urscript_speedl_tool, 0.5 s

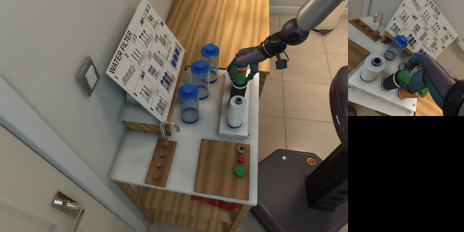R 183 675 620, -7 100 3, -98 -7 21, 31, tips 15 24 124, 23 70 125, 6 69 125, -10 43 56, -22 42 51. Base. Camera 868, -8 82 57, 100 9 0

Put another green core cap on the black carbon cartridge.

speedl(in_tool([0.001, -0.002, 0.009, 0.18, 0.00, 0.00]), a=5)
rq_move(212)
set_thumb([-0.001, -0.010, 0.004])
set_index([0.000, 0.003, 0.000])
set_middle([0.001, 0.006, 0.004])
set_ring([0.000, 0.000, 0.000])
set_little([0.000, 0.000, 0.000])
set_base([0.000, 0.000, 0.000])
